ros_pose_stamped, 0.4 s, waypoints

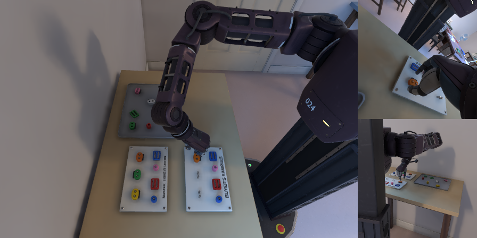R 396 -69 53, 0 0 -100, -93 36 0, 21, tips 13 16 104, 13 62 105, 6 37 61, -9 35 53, -18 33 47. Base. Camera 555 218 622, -18 -58 -79, -97 23 5
pose: {position: {x: 0.3956, y: -0.0694, z: 0.0530}, orientation: {x: -0.564, y: 0.826, z: -0.002, w: 0.001}}
gripper: {position: 0.0210}
thumb: {thumb_x: 0.0133, thumb_y: 0.0161, thumb_z: 0.1044}
index: {index_x: 0.0128, index_y: 0.0624, index_z: 0.1052}
middle: {middle_x: 0.0057, middle_y: 0.0370, middle_z: 0.0609}
ring: {ring_x: -0.0086, ring_y: 0.0345, ring_z: 0.0533}
little: {little_x: -0.0184, little_y: 0.0333, little_z: 0.0474}
base: {forward: 0.0000, left: 0.0000, turn_left: 0.000}

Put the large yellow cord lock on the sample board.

pose: {position: {x: 0.4013, y: -0.1225, z: 0.0585}, orientation: {x: -0.335, y: 0.942, z: -0.001, w: 0.000}}
thumb: {thumb_x: 0.0131, thumb_y: 0.0163, thumb_z: 0.1044}
index: {index_x: 0.0127, index_y: 0.0624, index_z: 0.1052}
middle: {middle_x: 0.0047, middle_y: 0.0366, middle_z: 0.0625}
ring: {ring_x: -0.0085, ring_y: 0.0343, ring_z: 0.0549}
little: {little_x: -0.0184, little_y: 0.0333, little_z: 0.0484}
base: {forward: -0.0001, left: -0.0002, turn_left: 0.000}
